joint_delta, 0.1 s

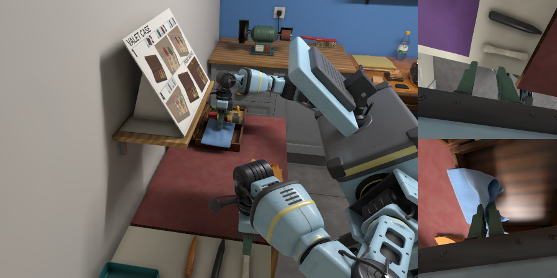R joints 120 60 -76 83 -82 92 -156, 575 -383 90, 6 24 -97, 2 -97 -24, 6. L joints 154 67 -103 122 108 -98 55, 416 321 152, -1 1 -100, 1 -100 -1, 34. Torso joints 308. Base. Camera 430 918 818, 13 -84 -52, -99 -16 2

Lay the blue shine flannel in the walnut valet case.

R487493485453479518460498 B500500500
